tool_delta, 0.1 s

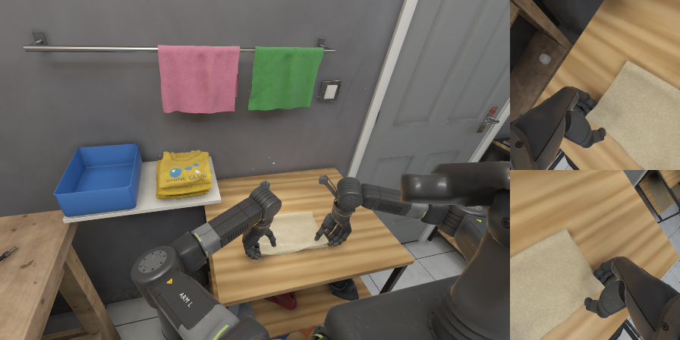R 271 697 601, -50 83 -23, 68 55 48, 34, tips 15 22 124, 21 71 125, 4 72 125, -12 72 122, -28 74 109. L 79 697 557, 56 83 3, 83 -55 -10, 35, tips 15 -22 124, 21 -72 126, 4 -71 125, -13 -72 121, -28 -74 110. Base. Camera 731, 4 58 81, 100 -6 0

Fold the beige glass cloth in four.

R500500499500500500499t500500500i500501500m500500500r500500500l500500500 L500501499500500500499t500500500i500500500m500500501r500500500l500500500 B500500500
